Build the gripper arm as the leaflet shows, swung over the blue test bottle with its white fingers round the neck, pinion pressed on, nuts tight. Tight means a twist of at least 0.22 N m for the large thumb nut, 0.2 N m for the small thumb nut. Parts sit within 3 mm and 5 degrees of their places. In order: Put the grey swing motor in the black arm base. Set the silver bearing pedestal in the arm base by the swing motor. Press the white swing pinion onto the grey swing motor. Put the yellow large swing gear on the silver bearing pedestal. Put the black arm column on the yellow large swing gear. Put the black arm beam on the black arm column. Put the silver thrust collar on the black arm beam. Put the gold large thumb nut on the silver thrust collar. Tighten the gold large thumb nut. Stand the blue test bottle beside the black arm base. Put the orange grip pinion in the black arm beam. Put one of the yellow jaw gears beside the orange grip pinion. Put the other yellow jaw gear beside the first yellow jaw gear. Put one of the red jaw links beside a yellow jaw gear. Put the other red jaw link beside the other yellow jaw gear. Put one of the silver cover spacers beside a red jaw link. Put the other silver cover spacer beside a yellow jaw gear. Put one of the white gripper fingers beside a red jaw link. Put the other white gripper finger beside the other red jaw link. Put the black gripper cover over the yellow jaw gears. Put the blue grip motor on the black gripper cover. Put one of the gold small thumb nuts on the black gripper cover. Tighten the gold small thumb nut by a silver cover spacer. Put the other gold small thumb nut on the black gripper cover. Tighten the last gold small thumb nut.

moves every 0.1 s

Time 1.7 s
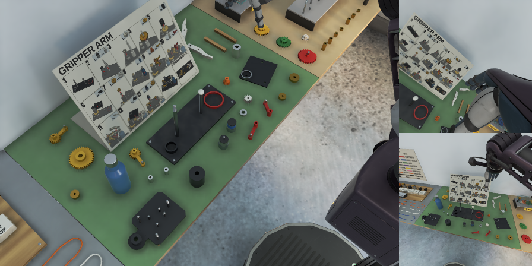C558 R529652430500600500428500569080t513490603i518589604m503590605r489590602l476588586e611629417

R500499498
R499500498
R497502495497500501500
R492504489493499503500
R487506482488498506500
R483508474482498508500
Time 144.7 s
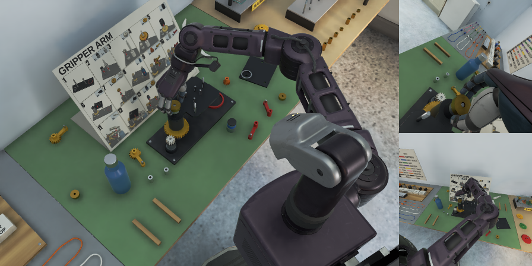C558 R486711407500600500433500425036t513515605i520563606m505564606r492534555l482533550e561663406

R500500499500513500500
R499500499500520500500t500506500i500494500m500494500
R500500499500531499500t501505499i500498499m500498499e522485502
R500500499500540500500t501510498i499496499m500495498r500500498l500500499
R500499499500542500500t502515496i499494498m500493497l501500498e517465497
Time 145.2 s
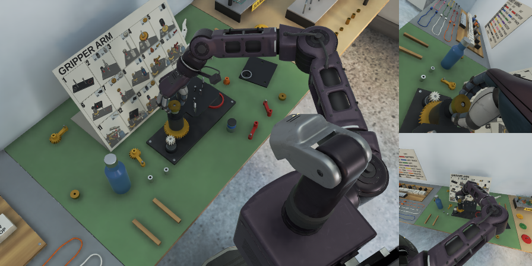C558 R486711407501600500407501463029t512519605i520560605m505561606r492534555l482533550e570657407

R499499499500540500500i499493498r500500497
R499499499500538500500l501500498
R500499499500535500500t501513497r500500498l501500498e492465489
R500499499500533500500r500500498l500500498e494484494
R500499499500533500500e497504501
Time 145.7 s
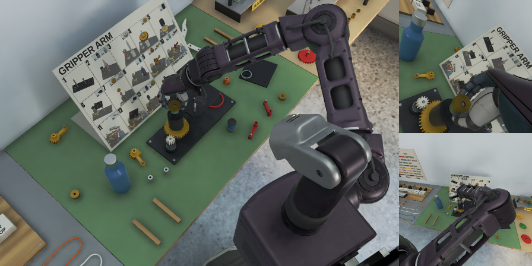C558 R486711407501600500404501528028t513519605i520560605m506561605r492534552l483533546e569639402

R500499499500541500500r500500498l500500498e492512503
R500499499500549500500
R500499499501553500500r500500498l500501498e467498493
R499499499501553500500e458490486
R500499499500554500500e452483478
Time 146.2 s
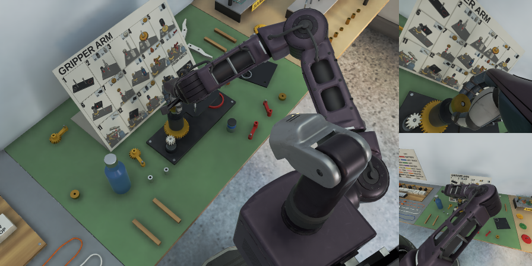C558 R485711407500600500460500591028t513519605i520560605m506561605r492534549l482533544e556640400

R500499499500553499500r500501499l500501499e449478470
R500499499500547499500e453479467
R500499499501539500500e464488473
R501498499501523500500
R501499499500509500500r500501499l500501500
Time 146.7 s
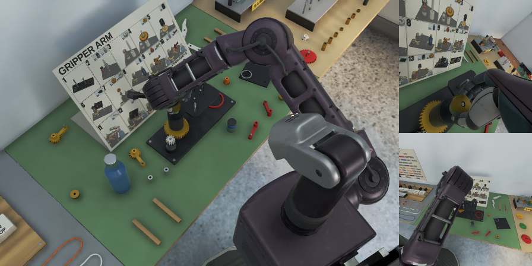C558 R485711407500600500534500594028t513519605i520560605m506560605r492534548l482534543e536633387

R501499499
hold
Rt501511497i499495499m500494498
R501499499500496500500t500504499i500498499m500498499
R501499499500492500500t500499500i500501500m500501500
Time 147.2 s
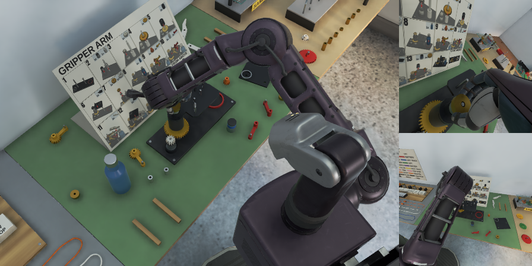C558 R485711408500600499533501594029t513518605i520560605m506560605r492535547l482535543e537633388

R500499499500484500500t500497500i500503500m500503500e509492501
R500499499501474500500t499497500i500504500m500504500
R501499499500463500500e529500517
R501499499500455500500t499498500i500501500m500501500r500499501l500499501e543513529
R500500500500451501500r500500503l500500502
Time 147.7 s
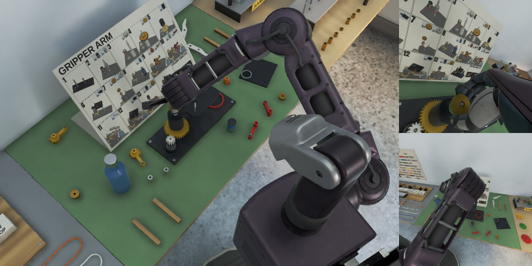C558 R486711407501600500479500598036t513515605i521564605m506565605r492535547l482535543e549633394

R500500499500450501500r500499503l500499503
R500499498500450500500r500499506l501498505
R499499498500450500500e535512513
R500500499499454501500l500500502
R500500500499461501500i499501501r500500502l500500502
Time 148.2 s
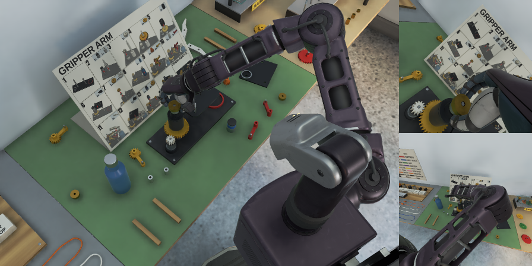C558 R486711407501600500410501544037t513514605i520563605m506564605r492534554l482533549e567638402

R499499500500465501500e513515507
R498499499500465501500
R499500500500465500500
R500500500500464500500
R500500499500458500500
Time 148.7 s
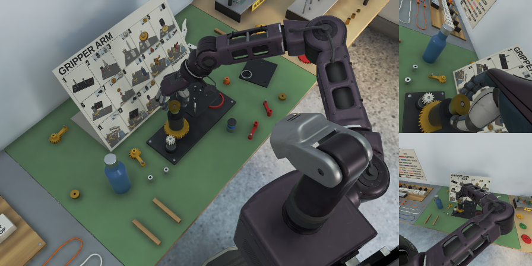C558 R486711408501600500402501481037t513514605i520564606m506564605r492534555l482533550e572652406

R500500498500453501500
R499500498500456501500
R499500498500465500500
R499499498500480500500e483502496
hold
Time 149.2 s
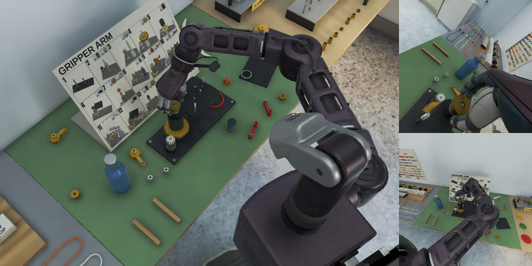C558 R485711407500600499434499425037t513514605i519564606m506564605r492534555l482533550e561663406

R501499499501499500500
hold
Rt500505500i500493500m500495500
R499500499500503500500
R499500499500508500500t500505500i500493500m500495500
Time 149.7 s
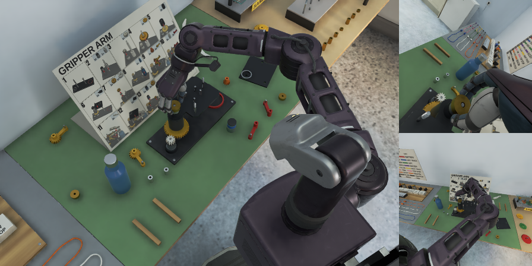C558 R486711407500600499434499425031t513517605i520560606m506561605r492534555l482533550e561663406

R500500499501514499500t500501500i500497499m500499500
R500500499501522499500t500506499i500495499m499497499
R500500500500532500500t501511497i499493498m499495498r500500498l500500498
R500499500500540501500t502514497i499492498m499493498e523477501
R500499500500542500500m500493498r500500497l501500498e515460496
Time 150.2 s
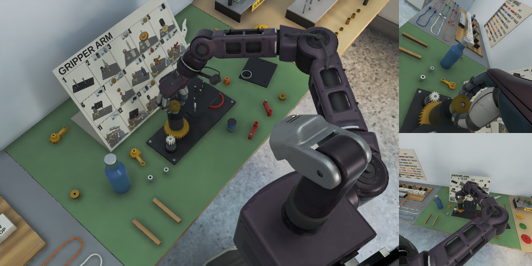C558 R486711407501600500407501464028t513519604i520559606m505560605r492534554l482533549e570657407

R499499499500540500500l501500498
R500499499500537500500t501512497r500500498
R501499499500535500500r500500498l500500498e492468490
R501499499500533500500e496490496
R500499499500534500500i498491498r499500498l500500498e498510503
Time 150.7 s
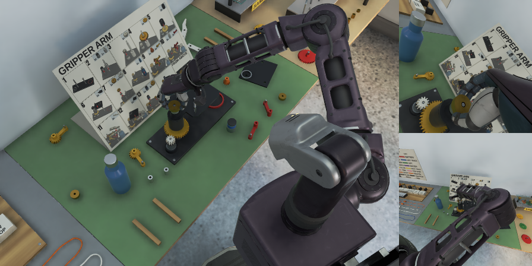C558 R486711407500600499404501530027t513519604i521559606m505560605r492534551l482533546e569639402

R500499500501542500500
R500499500501549500500r500500498l500501498
R500499499500553500500
R500499499500553499500e458488485
R501499499500554499500t500512497r500501499l500501499e451481477
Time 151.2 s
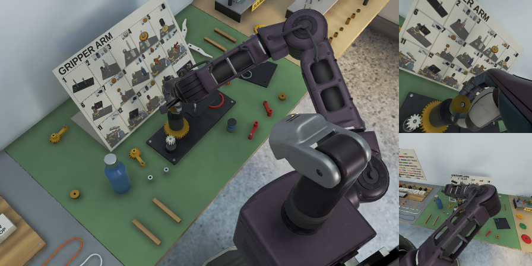C558 R485711408500600499462501592028t514518604i520559606m505560605r492533549l482534544e556640400

R501499498501552499500e450479470
R501499498501547500500e456482469
R501499498500538500500e465489474
R501498498500521500500t499513497i499492498r499501499
hold
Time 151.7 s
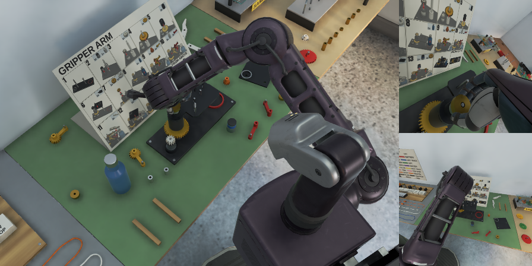C558 R485711408500600500534500594028t514518604i520559606m505560605r492535548l482535543e536633387

R501499498500501500500
hold
Rt500510498i499494498m500495498r500501500
R501499498499495500500t500503500i500498500m500498500
R501499498499490500500t500499500i500501500m500501500r500499500
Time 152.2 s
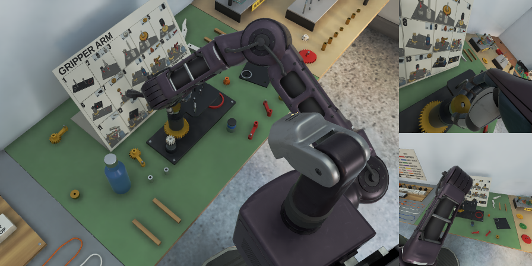C558 R485711408500600500534500594028t514518604i521559605m506560605r491536547l482535543e536633387

R501499498500482500500t500497500i500503500m500503500r500499500
R500499499500473500500t499496500i500503500m500504500
R500500499499461500500m500503500e531501518
R500500499499453500500t499499500i500503500r500500501l500500501e542510526
R500500499500450501500i499502500r500499503l500500502
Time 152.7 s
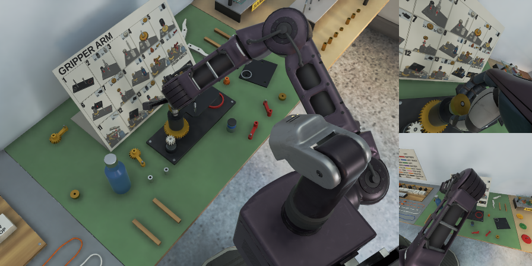C558 R486711407501600499478501597037t513514605i521563606m506564605r491535547l482535543e549633395

R500499499500449501500l500499503
R500499498500449501500r500499505l501498505
R499499498500450501500r500500504e535513513
R500500499499455501500r500500503l500500502
R500500500499460501500r500500502l500500502
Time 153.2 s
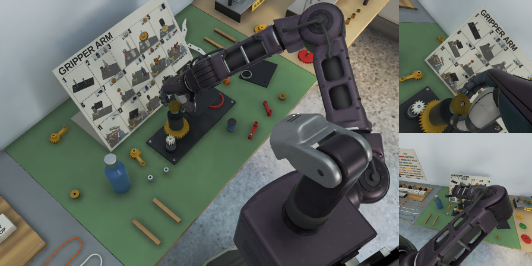C558 R486711407501600500410501543037t513514604i520564606m506564605r492534553l482533548e567638402

R499499500500463501500e514519508
R498499499500465501500r500500502
R499499500500465501500
R500500500500462500500
R500500499500457500500
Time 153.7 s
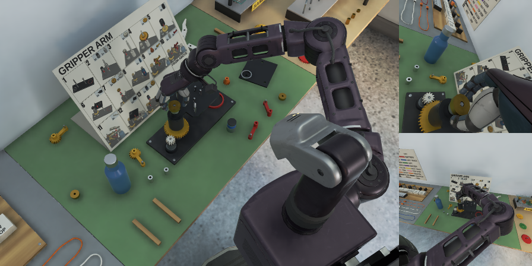C558 R486711408501600500402501478037t513514604i520564606m506564605r492533556l482533550e572653406

R499500498500454501500
R499500498500458501500e474518497
R500500498500468500500
R500499498501483500500
R500499499501495500500
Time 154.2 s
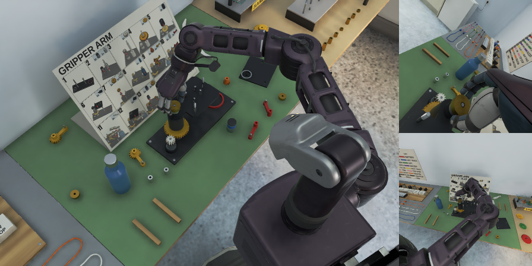C558 R486711407500600499434500425037t513514604i520564606m506564605r492533556l482533550e561663406

hold
hold
R499500499500503500500t500505500i500494500m500495500
R499500499500507500500
R500500499501513500500t500505500i500494500m500495500
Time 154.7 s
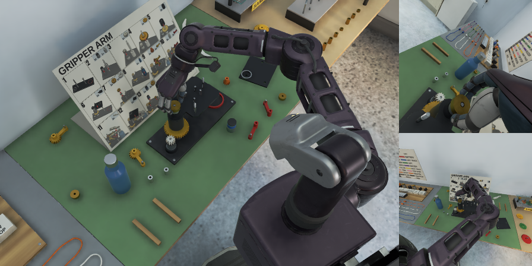C558 R486711408500600499431499427031t513517605i520561606m506561606r492533556l482533550e562663406

R500500499501521500500t500501500i500498500m500499500
R500500499500531500500t501506499i500496499m500497499r500500499e523484502
R500500499500540500500t501511498i499494498m499494498r500500498l500500498
R500499499500542500500t502514497i499492498m499492497r500500497l501500498e515464497
R500499499500540500500
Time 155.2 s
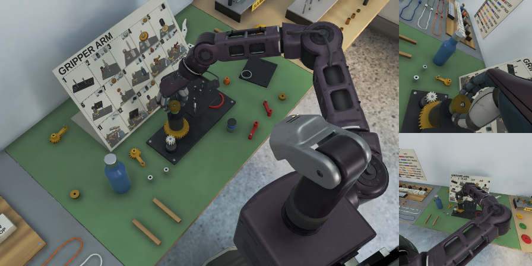C558 R486711407500600500403500477028t512519604i520559605m505560605r492533554l482533549e571652406

R500499499500538500500i499492498m500492497r500500498l501500498
R500499499500535500500m500492498r500500498e492466489
R501499498500533500500r500500498l500500498e496489496
R500499498500535500500r500500498l500500498e499509503
R500499499500543500500e491513503
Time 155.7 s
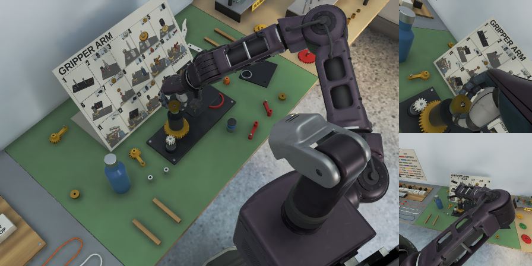C558 R486711407501600500409501541028t512519604i521559605m505560606r492533551l482533546e569641403

R500499499500550500500r500500498l500501498
R500499499500553500500e466497492
R500499498500554499500e456485484
R500499499501554499500i498491498r500501499l500501499e451481477
R500499498501552499500e450480471
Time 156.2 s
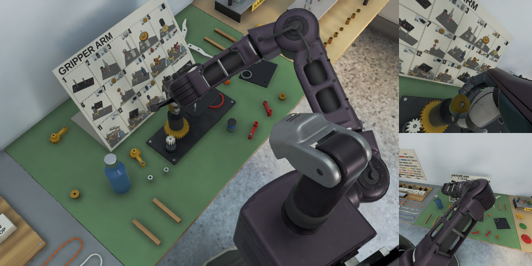C558 R486711408500600499480501598028t513519604i521559605m505560605r492533549l482534544e551638397

R500499498500547499500e455481468
R500498498500538500500e465488473
R500498498501522500500t501514497i499492499r500501499
hold
hold
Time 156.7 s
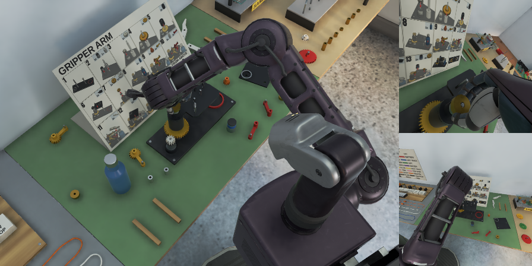C558 R485711408500600500535500594028t513518604i520559606m505560606r492535548l482535543e536633387

hold
hold
R500499498500496500500t501510498i499494498m500494498r500501500
R500499498500491500500t500503499i499498499m500498499
R500499499500483500500t500499500i500501500m500501500r500499500
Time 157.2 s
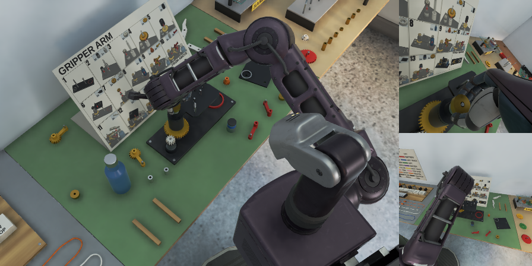C558 R486711408500600500526500597029t514518604i520560606m505560606r492536548l482535543e537633388

R500499499500473500500t499497500i500503500m500503500r500499500
R501499498500462500500t499496500i500504500m500505500e531500518
R501499499500454500500e543511527
R501500500500450500500i500502500m500502500
R500500500500450501500i500502500r500500502l500500501
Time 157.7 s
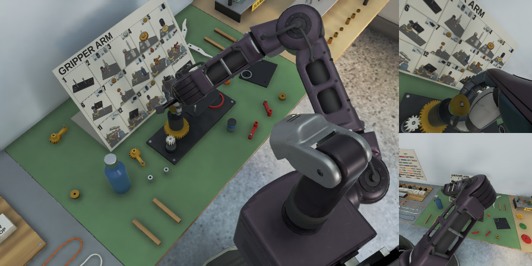C558 R486711408501600500451500587038t513514604i520564606m505565606r492535548l482535543e554635397

R500499498499450501500t500501500r500500503
R500499498499450500500t500501500i500501500m500499500r500499503l500498504e534511512
R500500499500454500500i500499500r500499505l500499503
R500500500500461501500
R499499500500465501500l500500501e514519508
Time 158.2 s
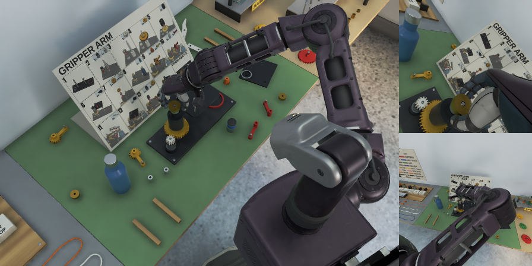C558 R486711407501600500403501524037t513515604i520564606m505564606r492533554l482534547e569639402

R499499500500465501500r500500502l501499503
R500500500500465500500
R500500500500462500500
R499500499500456500500
R499500498500454500500
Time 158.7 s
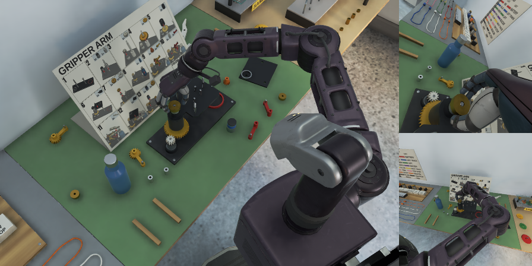C558 R486711408501600500411500453036t513515604i520564606m505564606r492533555l482533550e570658407

R499500498500458501500e474518497
R500500498500468501500
R500500498500483500500
hold
hold
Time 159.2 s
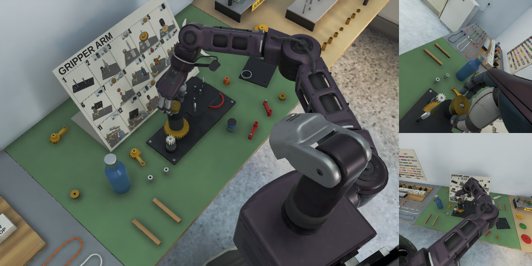C558 R486711407500600499435499424036t513515604i520564606m505564606r492533555l482533550e561663405

hold
hold
R499499499501503500500t500505500i500494500m500494500
R499499499501507500500
R500500499500513500500i500493500m500494500
R500500499500521500500t500501500i499498499m500498499
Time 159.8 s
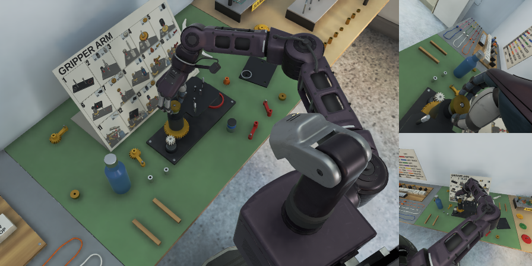C558 R485711407500600500427500431030t512517605i521559606m505560606r492533555l482533550e563662406

R500500500501532500500t501506499i499497499m500496498e522485503
R500500500501540500500t502512498i499495499m500494498r500500498l500500498
R500499499500542500500t502514497i499492499m500493498e516464497
R500499499500539500500i499492498r500500497l501500498
R500499499500538500500i499491498m500492498l501500498
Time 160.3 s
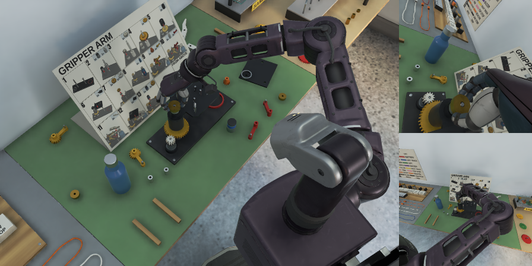C558 R486711408501600500400501491028t513519604i521559606m505560605r492533553l482533548e571648405

R501499498500536500500r500500498e492465489
R501499498499533500500t501513497r500500498l500500498e495487495
R500500498500535500500e498507502
R500499499500543500500t503512497m500491497r499500498l500500498e490513503
R500499499500549500500
